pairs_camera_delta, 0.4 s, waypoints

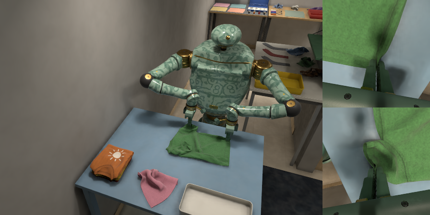R 188 104 1564, 0 83 56, -36 52 -77, 4. L 412 191 1476, -1 83 56, 30 -53 79, 4. Base. Camera 1072, -2 -80 -60

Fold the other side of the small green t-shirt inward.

R: position x=-6 y=-13 z=-33 rotation rx=+2.9 ry=+0.0 rz=-1.0 grip=+2 | L: position x=-2 y=-4 z=-11 rotation rx=+3.6 ry=+0.5 rz=-1.5 grip=+2 | base forward=+0 left=+0 turn_left=+0.0
